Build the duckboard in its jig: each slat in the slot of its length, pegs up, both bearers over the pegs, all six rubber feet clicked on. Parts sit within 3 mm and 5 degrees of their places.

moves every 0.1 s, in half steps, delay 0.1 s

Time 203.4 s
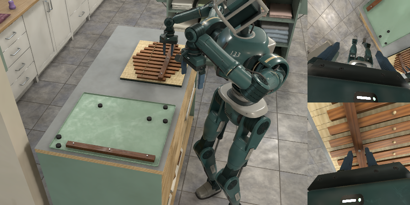C538 R516801753495598482403499523037e588720747 L534713553500600500452500587110e587691511

hold
hold
B501501500
B504505500
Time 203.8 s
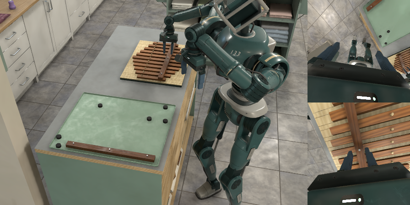C538 R516801753495598482403499524037e587721747 L534713553501600500452500587110e587691510

B511512500
B519520500
B525526501
B528530501
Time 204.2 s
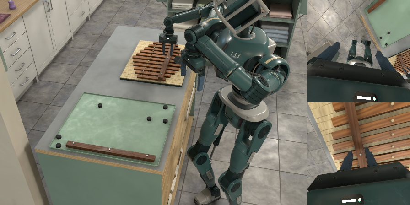C538 R514801745495598482403499524037e585721737 L533713545500600500452500587110e585691500

B528530501
B525528500
B521523500
B515516500
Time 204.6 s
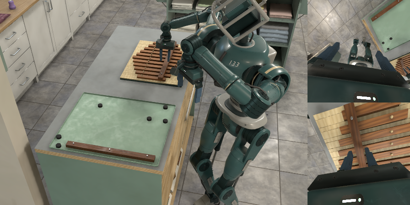C538 R510801727495598482403499523037e581721721 L529714528501600500451500587110e582691484

B508507500
hold
hold
hold
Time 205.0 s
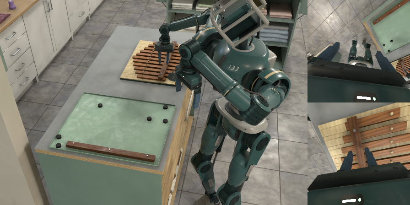C538 R509801723495598482403499523037e580721718 L527713524501600500451500587110e581691481

hold
hold
hold
hold
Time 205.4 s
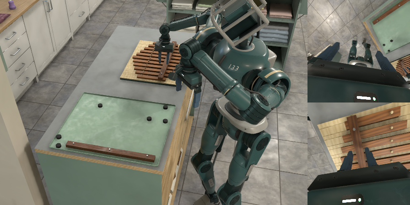C538 R509801723495598482403499523037e580721718 L527713524501600500451500587110e581691482

hold
R491500477500500500503
R480500453500504500500
R469500429500512500500
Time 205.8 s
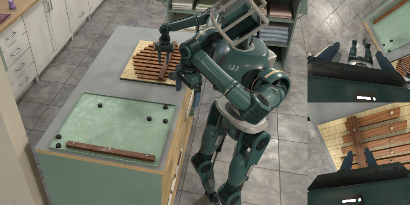C538 R508801720495598482403499524040e579720718 L527713524500600500451500587110e581691482

R464500409498522502500
R460500400498528502500e477504507
R458500400498530502500
R456500401496530503500
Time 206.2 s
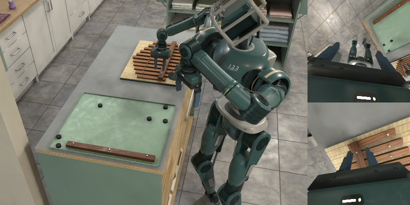C538 R500801701490598482408498540040e573720720 L527713524501600500451500587110e581691481

R458502400496528503500
R460500402498528502500e440512506 Le500500500
R460500402499530504500e431516502
R458500400497530505500e420514498
